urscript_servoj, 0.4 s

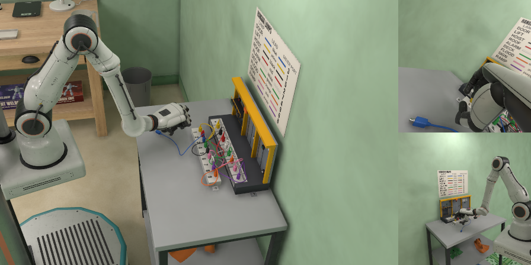R joints 13 28 138 -13 -66 28, 627 7 858, 51 15 -85, 83 19 53, 10, tips 24 44 155, 25 89 156, 9 62 106, -14 57 94, -30 56 84. Torso joints 510. Base. Camera 19 -1265 2033, 37 66 -65, 89 -45 4
servoj([0.2296, 0.4800, 2.4080, -0.2294, -1.1560, 0.4872])
rq_move(236)
set_thumb([0.024, 0.044, 0.155])
set_index([0.025, 0.089, 0.156])
set_middle([0.009, 0.062, 0.106])
set_ring([-0.014, 0.057, 0.094])
set_little([-0.030, 0.056, 0.084])
set_torso([0.510])
set_base([0.000, 0.000, 0.0000])

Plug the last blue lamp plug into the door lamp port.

servoj([0.3510, 0.5067, 2.3209, -0.6769, -1.1080, 0.8919])
set_thumb([0.024, 0.044, 0.154])
set_index([0.024, 0.089, 0.157])
set_middle([0.008, 0.062, 0.106])
set_ring([-0.014, 0.058, 0.093])
set_little([-0.029, 0.056, 0.085])
